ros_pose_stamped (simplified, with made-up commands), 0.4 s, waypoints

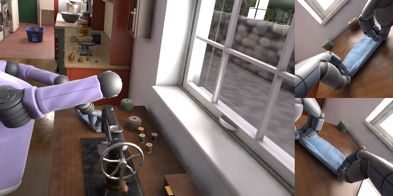R 552 -224 22, 1 0 -100, 95 -31 1, 0, tips 16 33 107, 26 44 108, 7 44 108. L 604 -83 22, 1 -1 -100, -87 49 -1, 0, tips 17 -28 105, 26 -41 106, 7 -41 106. Camera -313 -987 664, 80 46 -38, 53 -84 12
right_pose: {position: {x: 0.5515, y: -0.2239, z: 0.0224}, orientation: {x: 0.808, y: 0.589, z: 0.004, w: 0.004}}
right_gripper: {position: 0.0000}
right_thumb: {thumb_x: 0.0165, thumb_y: 0.0328, thumb_z: 0.1069}
right_index: {index_x: 0.0263, index_y: 0.0441, index_z: 0.1079}
right_middle: {middle_x: 0.0072, middle_y: 0.0441, middle_z: 0.1079}
left_pose: {position: {x: 0.6041, y: -0.0828, z: 0.0220}, orientation: {x: -0.506, y: 0.862, z: -0.007, w: 0.001}}
left_gripper: {position: 0.0000}
left_thumb: {thumb_x: 0.0172, thumb_y: -0.0284, thumb_z: 0.1053}
left_index: {index_x: 0.0263, index_y: -0.0415, index_z: 0.1060}
left_middle: {middle_x: 0.0072, middle_y: -0.0415, middle_z: 0.1060}

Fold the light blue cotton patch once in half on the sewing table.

right_pose: {position: {x: 0.5466, y: -0.2223, z: 0.0357}, orientation: {x: 0.808, y: 0.589, z: 0.004, w: 0.004}}
right_gripper: {position: 0.0281}
right_thumb: {thumb_x: 0.0165, thumb_y: 0.0177, thumb_z: 0.1058}
right_index: {index_x: 0.0263, index_y: 0.0626, index_z: 0.1068}
right_middle: {middle_x: 0.0072, middle_y: 0.0615, middle_z: 0.1065}
left_pose: {position: {x: 0.6031, y: -0.0826, z: 0.0219}, orientation: {x: -0.506, y: 0.862, z: -0.007, w: 0.001}}
left_gripper: {position: 0.0002}
left_thumb: {thumb_x: 0.0173, thumb_y: -0.0294, thumb_z: 0.1052}
left_index: {index_x: 0.0263, index_y: -0.0411, index_z: 0.1057}
left_middle: {middle_x: 0.0072, middle_y: -0.0417, middle_z: 0.1056}
